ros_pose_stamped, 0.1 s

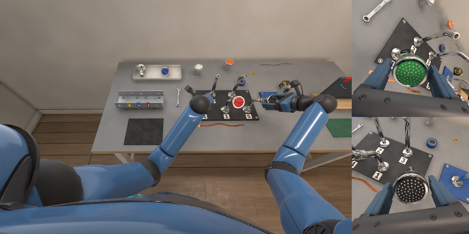R 675 -376 196, 59 39 -71, 68 -72 17, 74. L 609 -40 196, 69 -13 -71, 41 -74 54, 76. Base. Camera 100 13 799, 54 10 -84, 19 -98 0
right_pose: {position: {x: 0.6750, y: -0.3759, z: 0.1960}, orientation: {x: -0.847, y: -0.370, z: -0.377, w: 0.065}}
right_gripper: {position: 0.0741}
left_pose: {position: {x: 0.6092, y: -0.0400, z: 0.1960}, orientation: {x: 0.872, y: 0.307, z: 0.329, w: 0.192}}
left_gripper: {position: 0.0759}
base: {forward: 0.0000, left: 0.0000, turn_left: 0.000}

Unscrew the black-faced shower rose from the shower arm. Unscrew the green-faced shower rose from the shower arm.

right_pose: {position: {x: 0.6753, y: -0.3760, z: 0.1966}, orientation: {x: -0.849, y: -0.366, z: -0.377, w: 0.065}}
right_gripper: {position: 0.0539}
left_pose: {position: {x: 0.6094, y: -0.0401, z: 0.1966}, orientation: {x: 0.873, y: 0.301, z: 0.333, w: 0.190}}
left_gripper: {position: 0.0539}
